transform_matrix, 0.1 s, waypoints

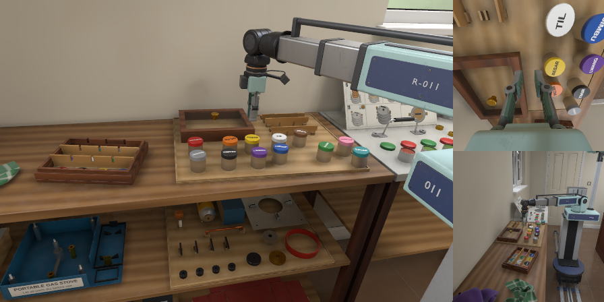R 322 -595 112, 0 0 -100, 12 99 0, 22. Base. Camera 641 278 487, -23 -84 -49, -97 24 4
matrix: -0.993 0.117 0.005 0.322 0.117 0.993 0.002 -0.595 -0.005 0.002 -1.000 0.112; gripper: 0.022
base: 0.000 0.000 0.000

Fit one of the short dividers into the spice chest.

matrix: -0.989 0.149 0.004 0.227 0.149 0.989 0.008 -0.613 -0.003 0.009 -1.000 0.112
